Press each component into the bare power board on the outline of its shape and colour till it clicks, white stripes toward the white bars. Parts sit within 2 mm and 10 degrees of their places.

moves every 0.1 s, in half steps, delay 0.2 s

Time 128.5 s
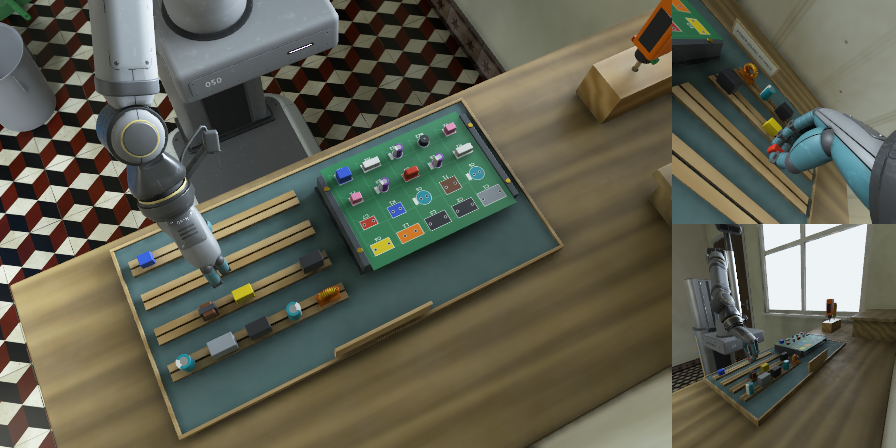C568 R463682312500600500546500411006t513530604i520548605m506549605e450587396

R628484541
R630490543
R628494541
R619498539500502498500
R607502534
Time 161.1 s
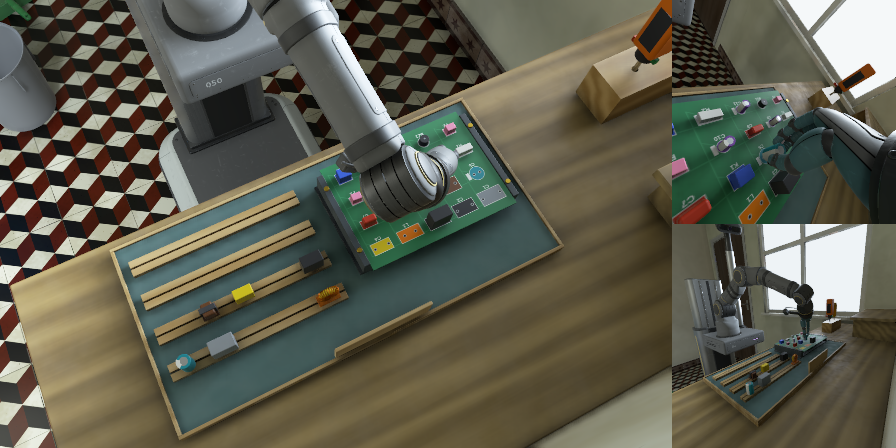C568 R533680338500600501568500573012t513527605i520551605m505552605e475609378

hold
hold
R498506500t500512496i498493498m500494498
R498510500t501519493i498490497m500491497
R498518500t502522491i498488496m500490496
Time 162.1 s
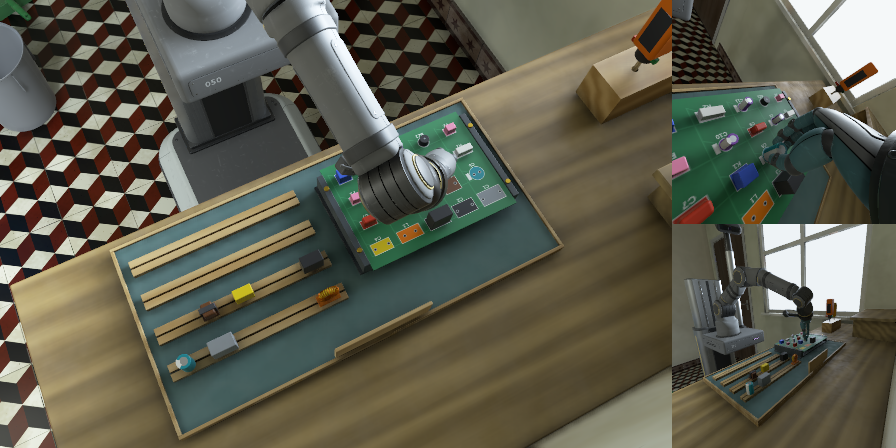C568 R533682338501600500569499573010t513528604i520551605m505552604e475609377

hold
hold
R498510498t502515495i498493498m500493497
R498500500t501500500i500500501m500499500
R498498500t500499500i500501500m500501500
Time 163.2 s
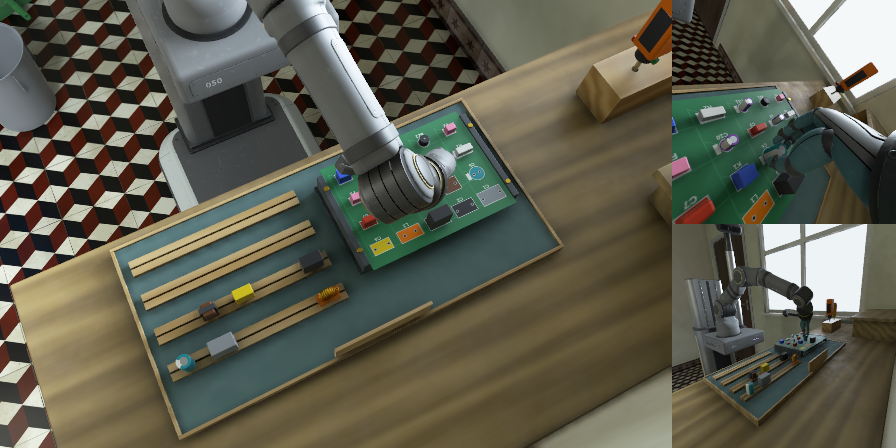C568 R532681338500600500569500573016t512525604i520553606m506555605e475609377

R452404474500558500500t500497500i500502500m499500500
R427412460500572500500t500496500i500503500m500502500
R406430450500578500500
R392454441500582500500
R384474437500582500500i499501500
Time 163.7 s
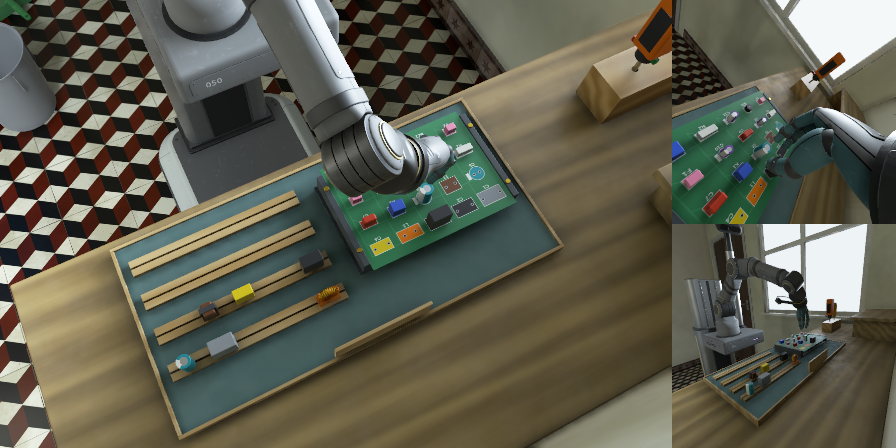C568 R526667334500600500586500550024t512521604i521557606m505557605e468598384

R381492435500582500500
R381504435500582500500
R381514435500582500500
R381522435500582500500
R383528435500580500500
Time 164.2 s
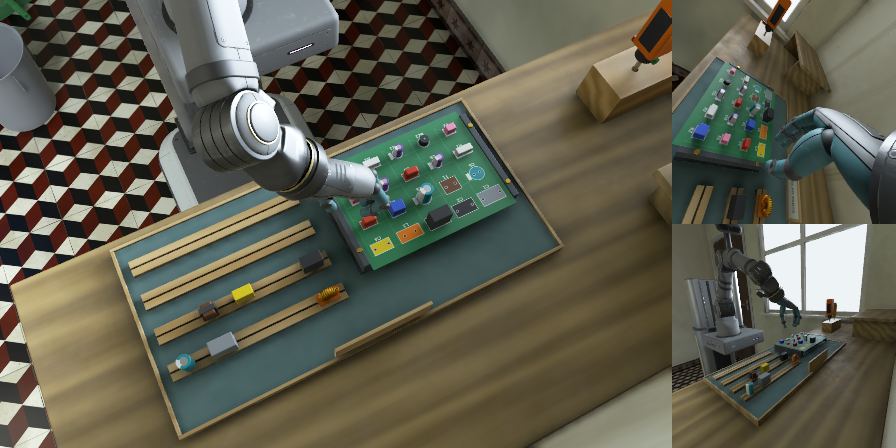C568 R502661321500600500600500493027t512519604i520559606m505559605e458590392

R385532435500580500500
R386538438500580502500e495502495
R388544440500580502500e500506488
R397544444500574502500
R410544451500566502500
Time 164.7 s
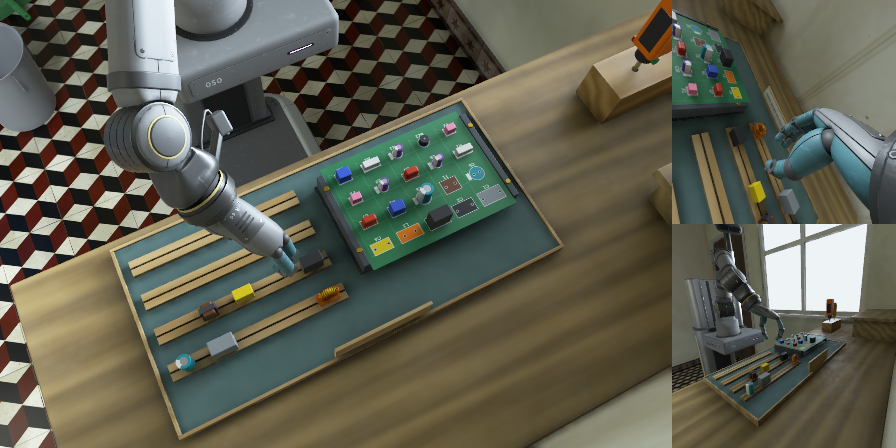C568 R478667308501600500579500439027t512519604i520559606m505559605e453589393

R430540461498546502500
R450534473498528500500
R469528483
R484522490
R493516494
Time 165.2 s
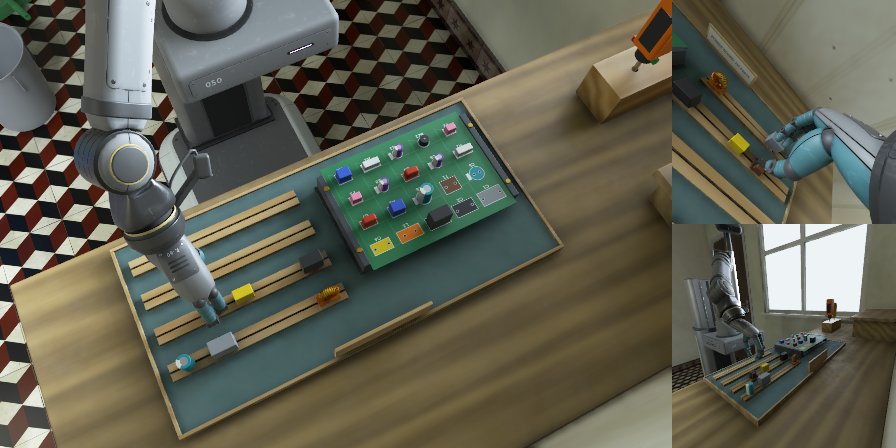C568 R460676299500600500547500412027t512519604i520559606m505559605e453591389

R498510498
hold
hold
hold
hold
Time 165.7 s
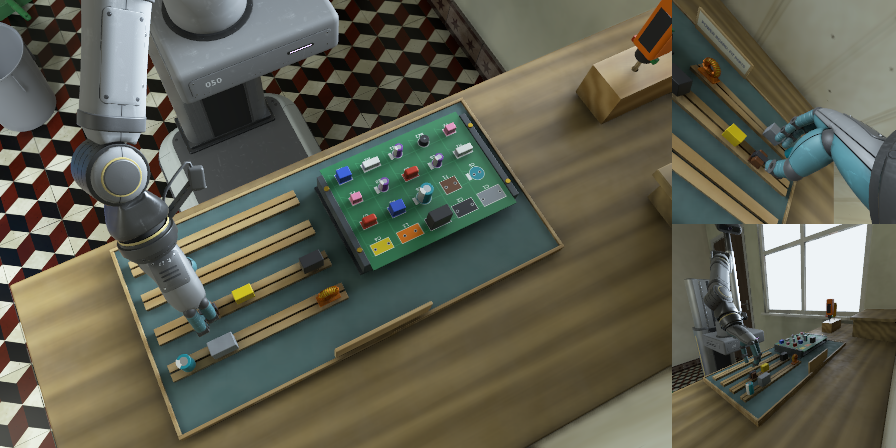C568 R458679297501600500545499411027t512519604i520559606m505559605e453593386

R500500500
hold
R502500502
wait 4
R500514498
R502526498
R502540498500502500500
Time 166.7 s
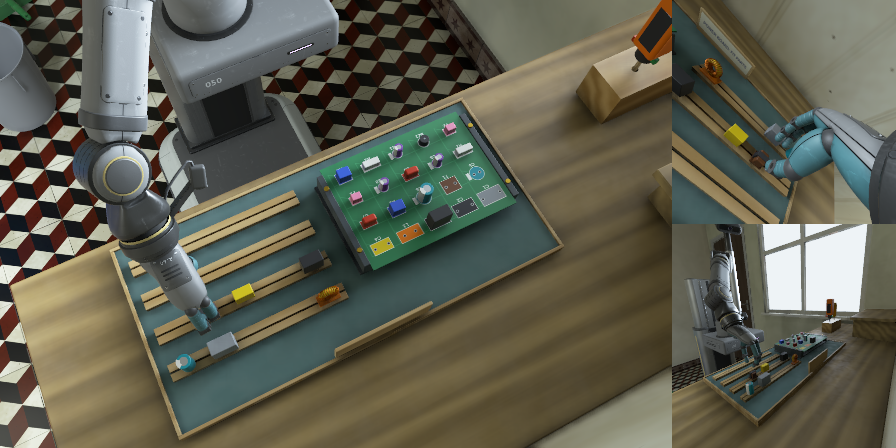C568 R459679298501600500545499411027t512519604i520559606m505559605e453593387

R502544500
R502542500
R500532500t501503500i500496500m500498501
R500520500t501505500i500494500m500496501
R498512500t500505500i500494500m500495500
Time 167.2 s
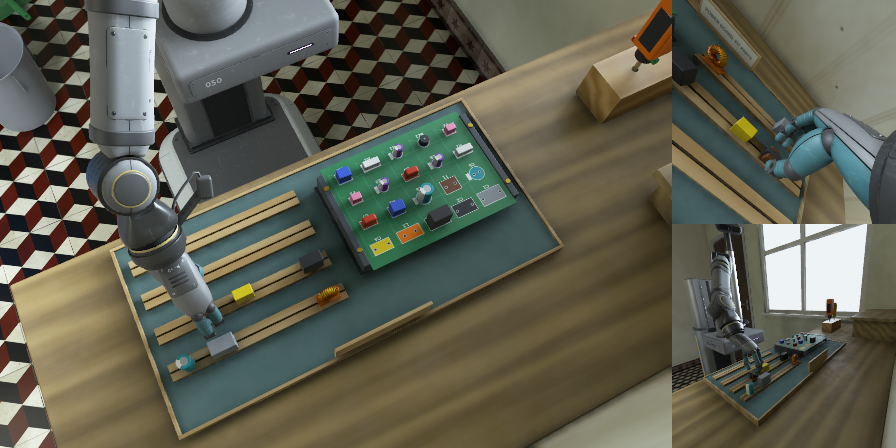C568 R459686298501600500544499410027t512519604i520559606m505559605e452595384

Rt500505500i500494500m500494500
Rt500504500i500494500m500494500
R500500500t500499500i500499500m500495500
Rt500505499i500497499m500498499
R500494500t501511497i499495498m500497498
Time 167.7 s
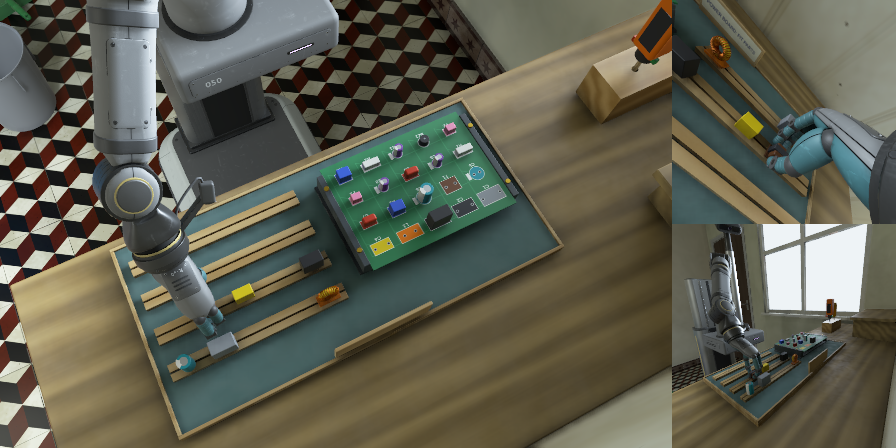C568 R459689297501600499544499410016t513524605i520552606m505553606e451596382

R502484502t502515495i499493497m500495497
R515464507
R531446517t501514496i499491497m499493497
R559438533
R584436546
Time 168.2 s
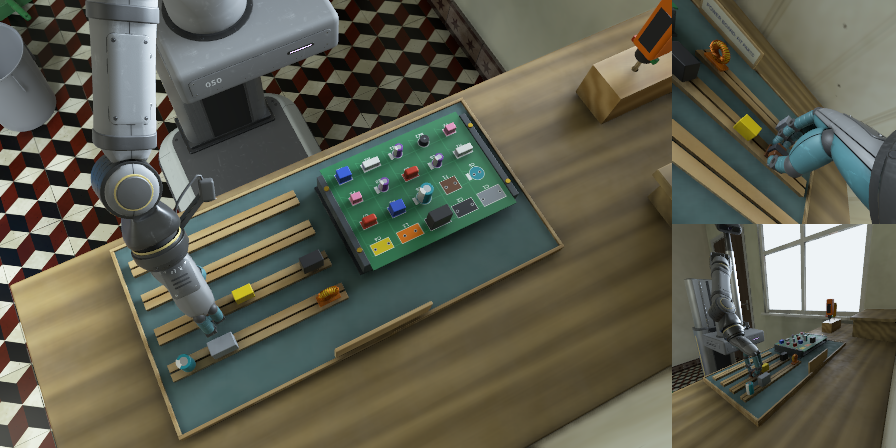C568 R460687298501600499544499410014t513525604i520552605m506553605e452595384

R605444556
R614454562502500500500
R617464565
R619470565
R621476566
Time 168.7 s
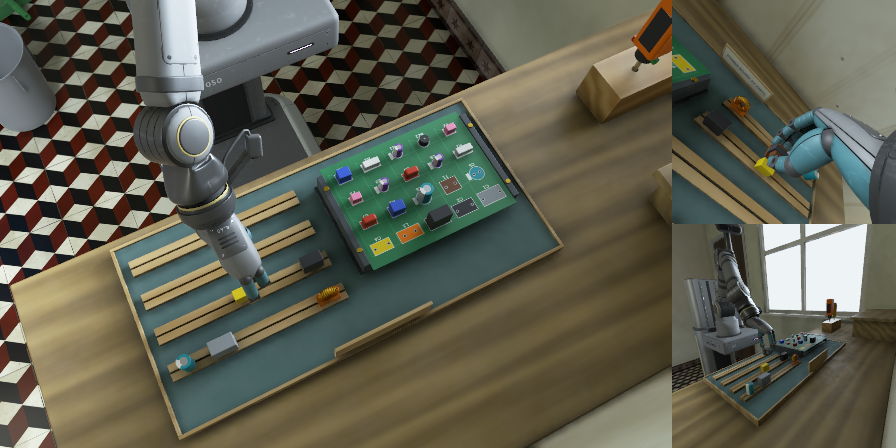C568 R477675307500600499544499410014t512525604i521551605m505552605e458588396

R621480566
R621484566
R623488566t502513496i498493498m500495498
R623494568t502510497i498494498m501496498e547504538
R625500569t502512497m500495498
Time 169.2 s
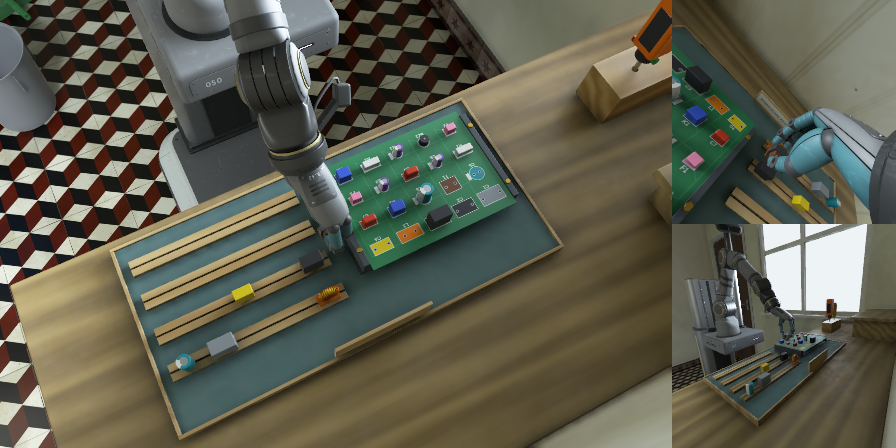C568 R502670321500600500544500410014t512525604i521551605m505552605e463585407

R625506569t501510497m500496498
R621514566
R612526562
R597534555
R571540541t501513496i499493498m500495498
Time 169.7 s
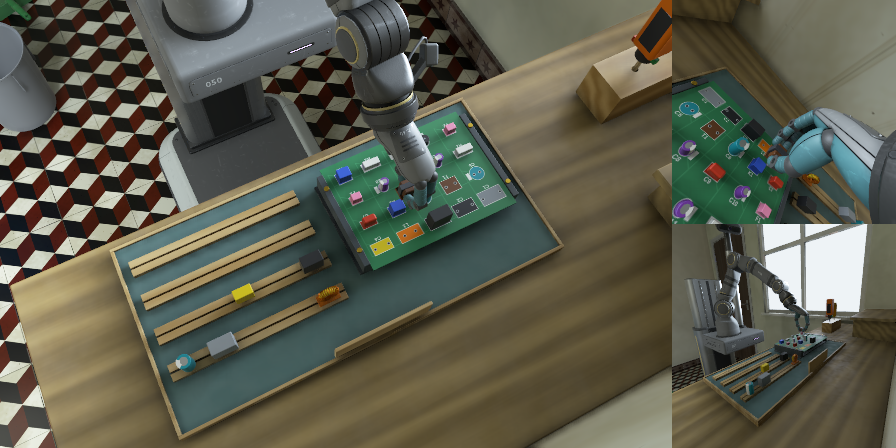C568 R528670335500600500544500410014t513525604i520551605m505552605e475587415

R548542526t501514496i499492498
R526536513t501511497i499494498m500496499
R511528504
R502518500
R498512500
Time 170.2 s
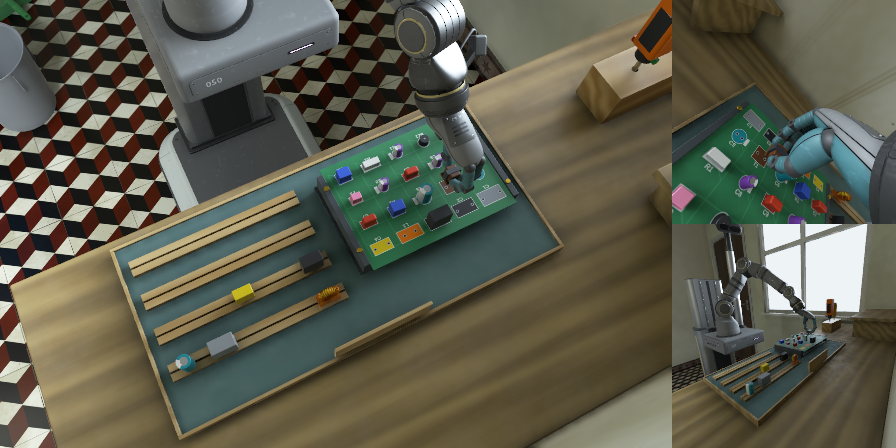C568 R543678343500600500544500410014t513525604i520551606m505552605e485592418

hold
hold
hold
hold
hold
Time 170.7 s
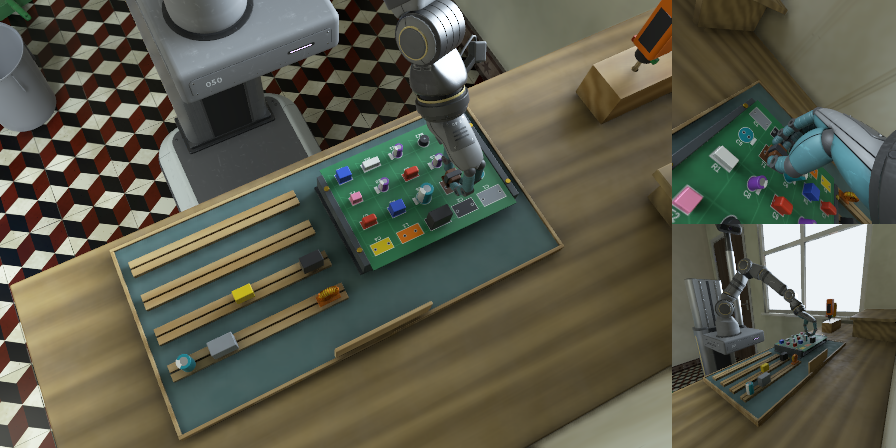C568 R543681344500600500544500410014t513525604i520552605m505552605e487593418

R498498498
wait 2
R498502498500498500500
R500506498500496500500
R500510498500496500500
R500510498
R498510498
R498508498
hold
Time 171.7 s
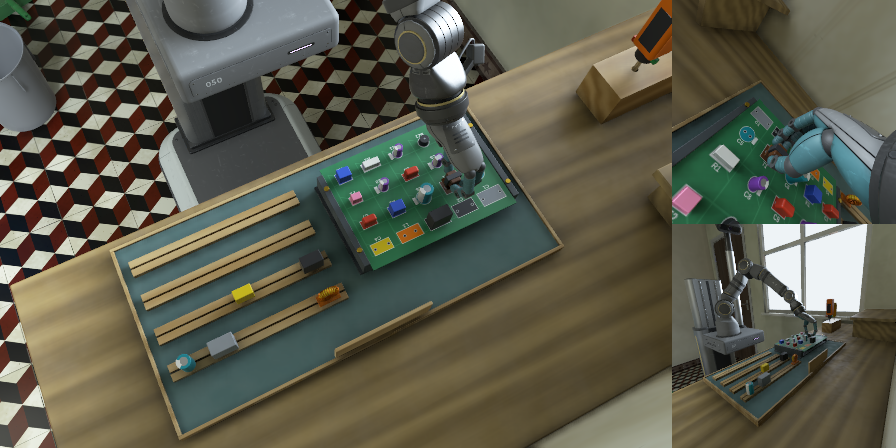C568 R543682344500600500546500411014t513525604i520552605m505552605e487593417

hold
hold
R498500500
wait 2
R498506500t502515495i498490497m500493497
R498512500t502521493i498488496m500490496
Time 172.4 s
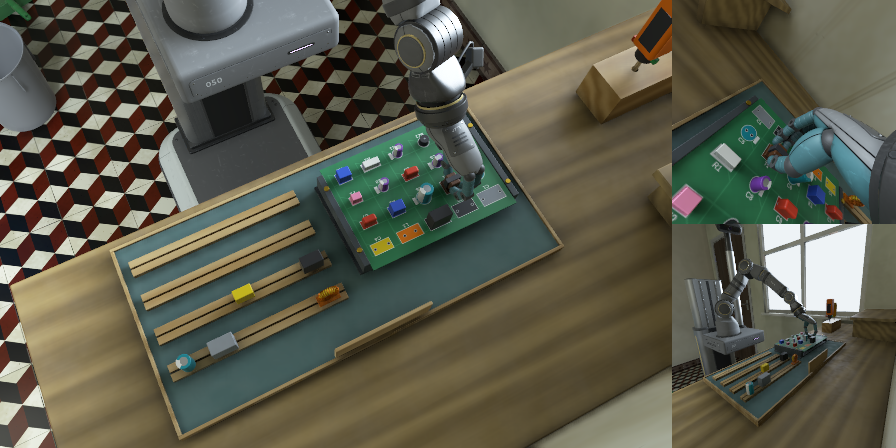C568 R543683343500600500546500411014t513525604i520552605m505552605e487594417

R498520500
R496526501t503523491i497486495m499489495
R496526501t504526489i497486494m499488494
Rt504528488i497485494m499487494
hold
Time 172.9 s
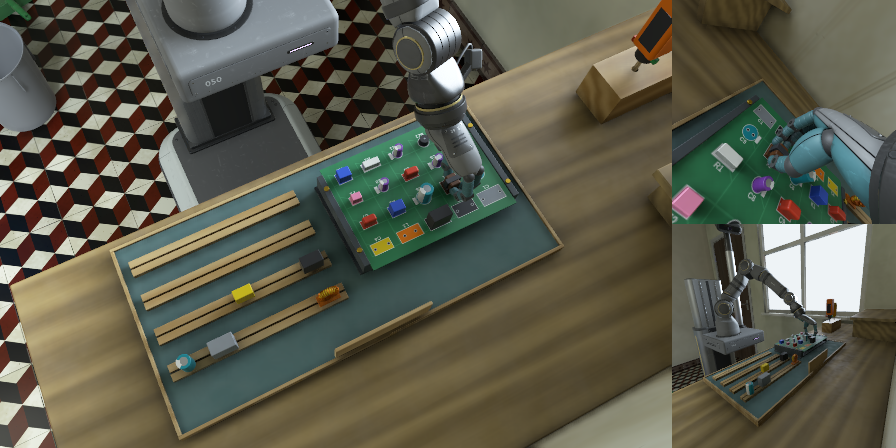C568 R543684343501600499546499411012t512526604i520550605m505552605e488594416

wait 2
R496510499t502515495i498493497m500493497
R496500499t500500499i499500500m500499500
R496498499t500499500i500501500m500501500
Rt500498500i500502500m500501500
Rt500498500i500502500m500501500
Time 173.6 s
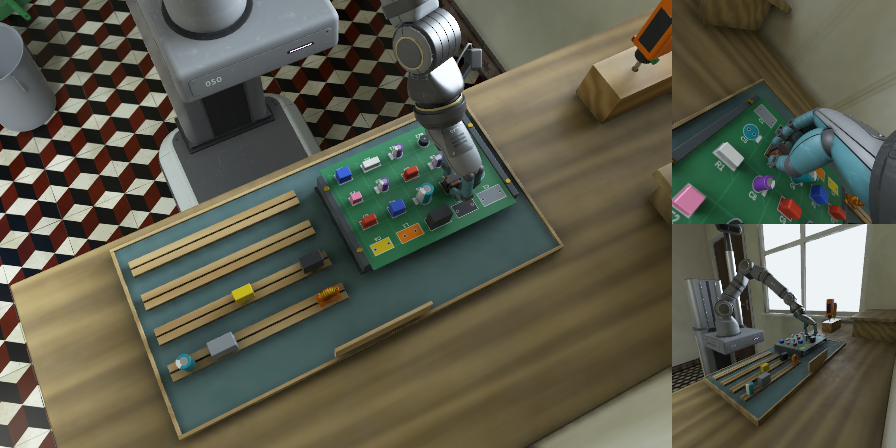C568 R543684344501600500546499411012t512526604i521549605m505553605e488594416

R495496497t500498500i500502500m500502500
R488476491t500497500i500503500m500503500
R477452483t500498500
R450436463i499501499m500501500
R426434444t500498501i500503500m500501500
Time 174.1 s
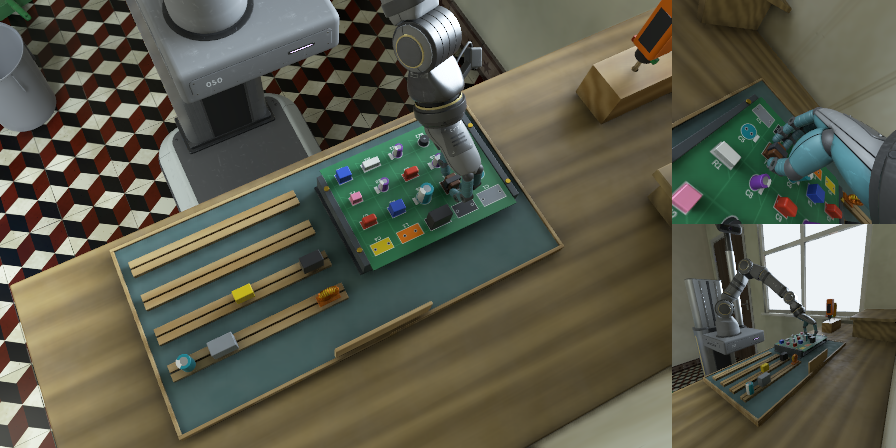C568 R542682343500600500546500411021t512523604i522555605m505557605e487594417

R405446427i499504500
R394460421t501498500m501501500
R388472418t501499500m501501500
R386480417
R387486415m500501500
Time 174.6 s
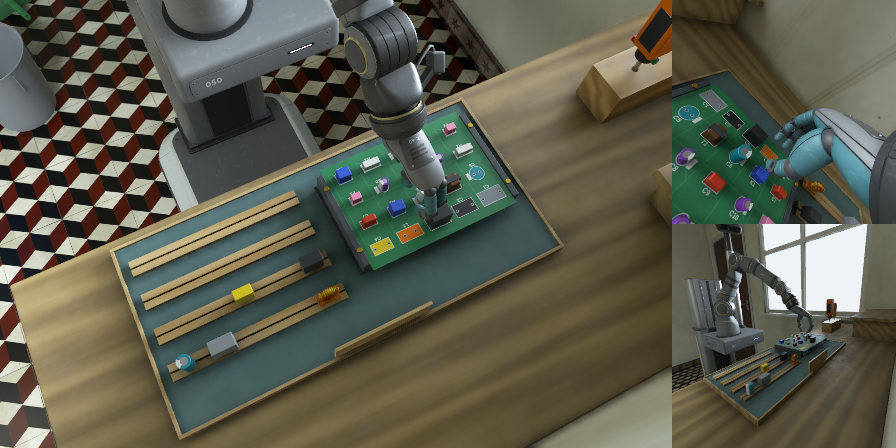C568 R526671331500600500546500411026t512520604i521558605m505558605e475587411

R387492415
R385498415
R385502415e473512452
R385504415
R385508415500502500500
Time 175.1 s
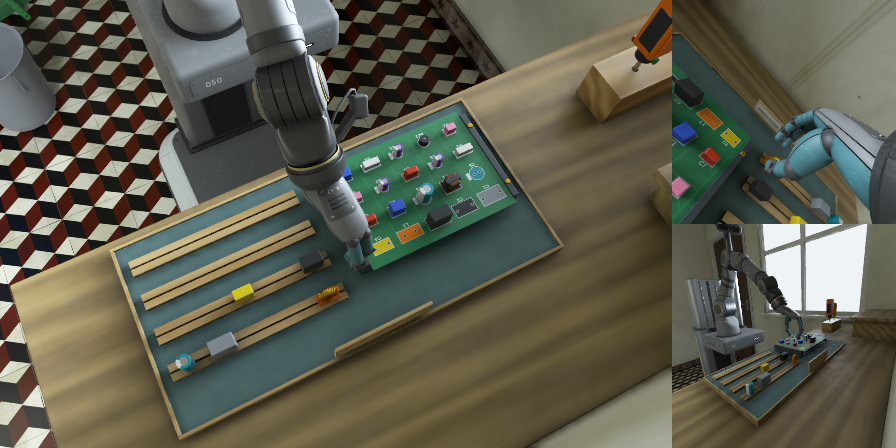C568 R502669313500600500546500411027t512520604i520559605m505559605e465587402

R384510417
R386514417
R395518423
R406520430
R422520443498500500500
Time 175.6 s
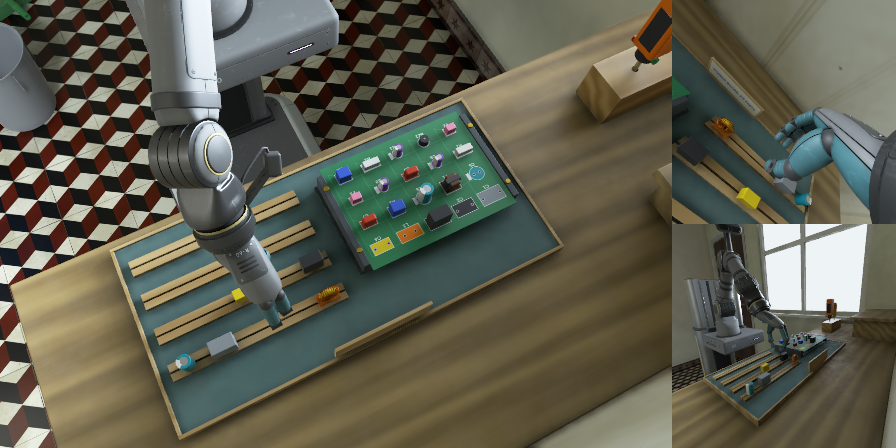C568 R478671296500600501545500411027t512520604i520559605m505559605e460591390

R441520457
R463518474
R480516486
R491514494
hold
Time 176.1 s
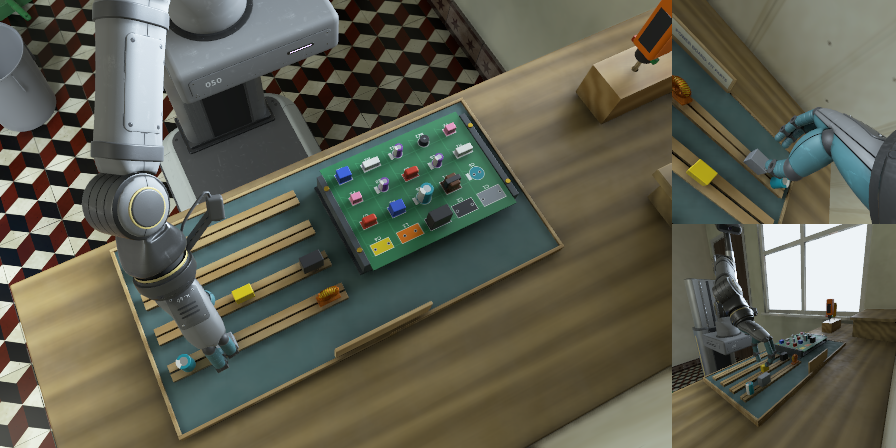C568 R465675286500600500546500411027t512520604i520559605m505559605e454598380

R498506498
hold
R500502500
hold
hold
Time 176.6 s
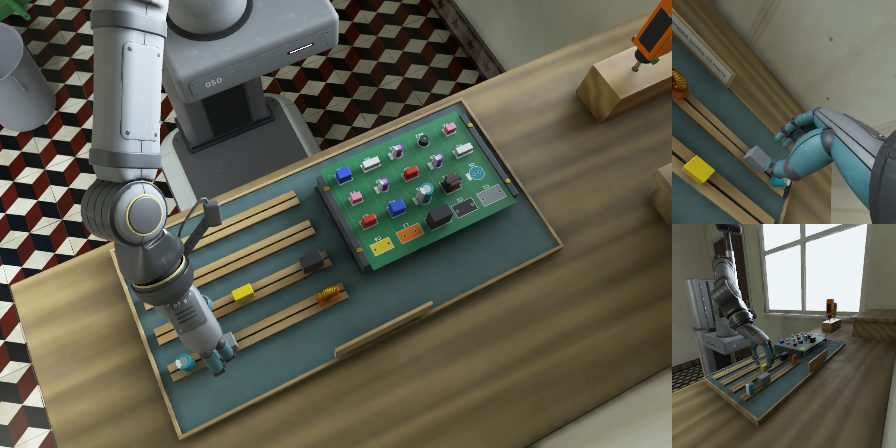C568 R464677285500600500545500411027t512520604i520559605m505559605e454599379

hold
hold
hold
R502500500
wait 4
R500510500
R500524500
R502538500
